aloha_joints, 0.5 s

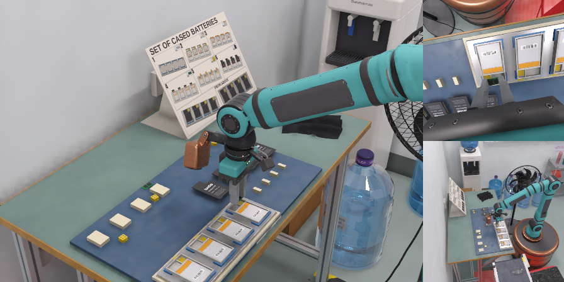R joints -1 -6 125 0 61 -1, 545 6 63, 0 0 -100, -4 100 0, 22. Camera 34 904 863, 47 -71 -53, -84 -55 0
[-0.021, -0.098, 2.183, -0.008, 1.060, -0.020, 0.20]

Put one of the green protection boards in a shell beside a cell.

[-0.039, -0.090, 2.194, 0.003, 1.042, 0.052, 0.17]
